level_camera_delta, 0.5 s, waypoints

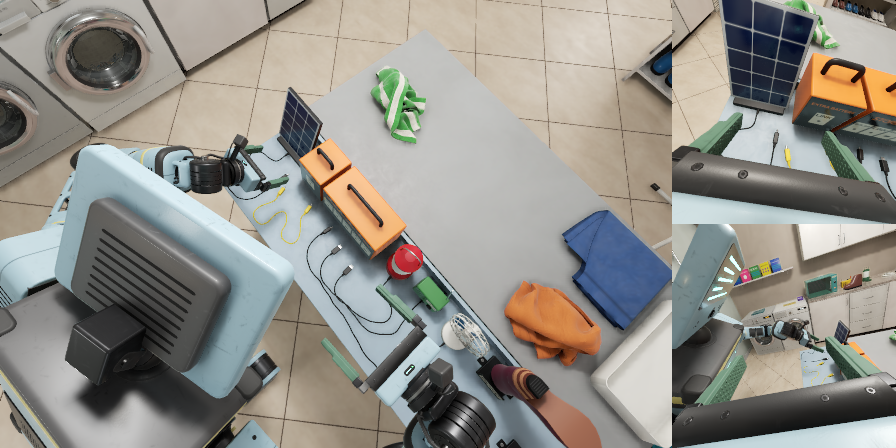R 47 594 18, -69 14 71, 72 5 69, 110. L -156 915 435, 59 66 46, 62 -1 -78, 110. Base. Camera 1685, 2 96 28, 100 -2 0

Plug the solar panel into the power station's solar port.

R504511517500500500460 L502503501500500500456 B500500500
